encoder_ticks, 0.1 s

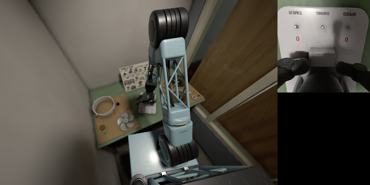R joints -6 35 -5 133 19 12 -91, 520 15 860, 0 2 -100, 28 96 2, 43, tips 0 -36 160, 30 116 164, 0 30 160, -30 116 164. Torso joints 555. Base. Camera 15 190 1700, 61 -10 -78, -16 -99 0
1981,2448,1989,3563,2270,2188,1011,43,0,-36,160,30,116,164,0,30,160,-30,116,164,555,0,0,2048

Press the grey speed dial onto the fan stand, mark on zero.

1904,2427,1949,3562,2337,2216,1076,40,0,-35,158,30,125,157,0,29,160,-30,125,157,554,0,0,2048
